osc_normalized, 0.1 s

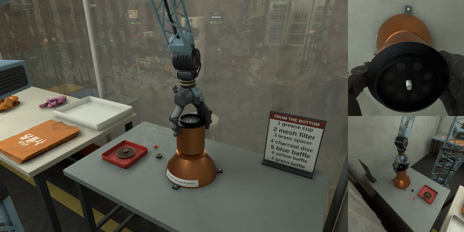R 485 -536 230, 3 -4 -100, 69 -72 5, 113, tips 0 -68 177, 30 62 179, 0 69 178, -30 62 179. Camera -402 -689 693, 88 22 -42, 22 -97 -3

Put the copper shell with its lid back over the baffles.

[-0.001, 0.001, -0.015, 0.000, 0.000, 0.000, -0.30, 0.000, 0.000, 0.000, 0.000, 0.000, 0.000, 0.000, 0.000, 0.000, 0.000, 0.000, 0.000]
